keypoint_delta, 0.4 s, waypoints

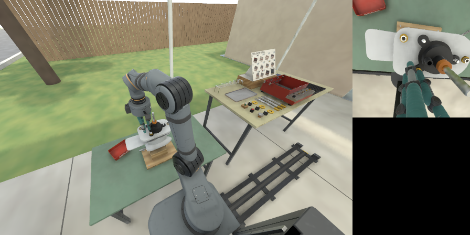R -178 512 469, -1 100 1, 23 -1 97, 20. Base. Camera 863, 0 67 74, 100 0 0

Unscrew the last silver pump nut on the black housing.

R524517497492499504512499496
